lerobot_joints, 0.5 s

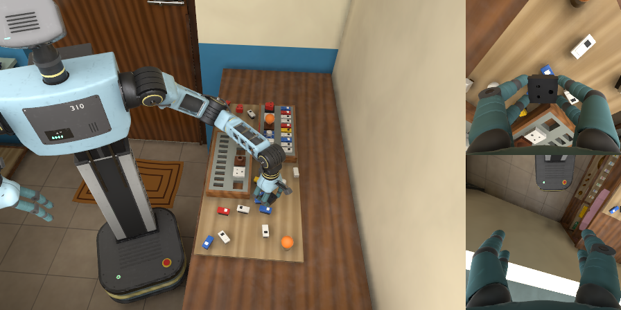R joints 126 44 -101 115 -60 92 159, 380 -130 427, 0 0 -100, 0 100 0, 112, tips 19 -66 131, 19 66 131, -19 66 131, -19 -66 131. L joints -21 42 33 96 -135 95 -84, 309 558 102, 2 3 -100, 43 -90 -2, 39, tips 18 27 130, 19 -29 131, -19 -29 131, -19 27 130. Torso joints 807. Base. Camera 926 226 1132, -62 20 -76, 30 95 0
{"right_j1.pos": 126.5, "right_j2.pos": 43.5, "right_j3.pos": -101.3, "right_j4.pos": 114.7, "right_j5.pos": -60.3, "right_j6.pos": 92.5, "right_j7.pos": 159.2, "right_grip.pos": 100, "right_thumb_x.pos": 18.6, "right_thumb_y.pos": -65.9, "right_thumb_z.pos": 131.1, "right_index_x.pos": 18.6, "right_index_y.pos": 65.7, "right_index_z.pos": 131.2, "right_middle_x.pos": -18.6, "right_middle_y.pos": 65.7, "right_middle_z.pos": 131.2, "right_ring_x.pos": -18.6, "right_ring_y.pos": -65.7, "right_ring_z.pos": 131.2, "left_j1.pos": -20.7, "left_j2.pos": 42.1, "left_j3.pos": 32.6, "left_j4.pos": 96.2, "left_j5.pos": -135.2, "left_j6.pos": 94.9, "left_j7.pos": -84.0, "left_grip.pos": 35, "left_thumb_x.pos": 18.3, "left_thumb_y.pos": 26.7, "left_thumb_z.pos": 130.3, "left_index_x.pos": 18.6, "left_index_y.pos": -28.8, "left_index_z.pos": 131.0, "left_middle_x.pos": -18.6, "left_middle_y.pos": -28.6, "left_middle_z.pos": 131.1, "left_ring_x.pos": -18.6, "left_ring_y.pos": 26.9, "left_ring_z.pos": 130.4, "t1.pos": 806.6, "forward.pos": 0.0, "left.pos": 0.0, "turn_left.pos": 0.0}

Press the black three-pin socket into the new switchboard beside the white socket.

{"right_j1.pos": 126.5, "right_j2.pos": 43.6, "right_j3.pos": -101.2, "right_j4.pos": 114.7, "right_j5.pos": -60.3, "right_j6.pos": 92.5, "right_j7.pos": 159.2, "right_grip.pos": 100, "right_thumb_x.pos": 18.6, "right_thumb_y.pos": -65.8, "right_thumb_z.pos": 131.2, "right_index_x.pos": 18.6, "right_index_y.pos": 65.7, "right_index_z.pos": 131.2, "right_middle_x.pos": -18.6, "right_middle_y.pos": 65.7, "right_middle_z.pos": 131.2, "right_ring_x.pos": -18.6, "right_ring_y.pos": -65.7, "right_ring_z.pos": 131.2, "left_j1.pos": -33.1, "left_j2.pos": 35.0, "left_j3.pos": 38.6, "left_j4.pos": 111.1, "left_j5.pos": -136.7, "left_j6.pos": 100.0, "left_j7.pos": -10.1, "left_grip.pos": 22, "left_thumb_x.pos": 18.3, "left_thumb_y.pos": 5.7, "left_thumb_z.pos": 123.3, "left_index_x.pos": 18.6, "left_index_y.pos": 5.2, "left_index_z.pos": 117.0, "left_middle_x.pos": -18.6, "left_middle_y.pos": 6.3, "left_middle_z.pos": 116.1, "left_ring_x.pos": -18.6, "left_ring_y.pos": -5.1, "left_ring_z.pos": 117.4, "t1.pos": 806.0, "forward.pos": 0.0, "left.pos": 0.0, "turn_left.pos": 0.0}
